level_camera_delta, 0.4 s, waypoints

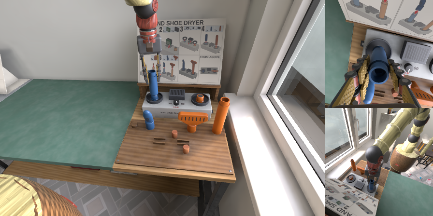R -62 354 620, 0 100 -1, 99 0 14, 38. Base. Camera 517, -3 66 75, 100 5 0

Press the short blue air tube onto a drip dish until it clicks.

R500506500500500499491 B500500500
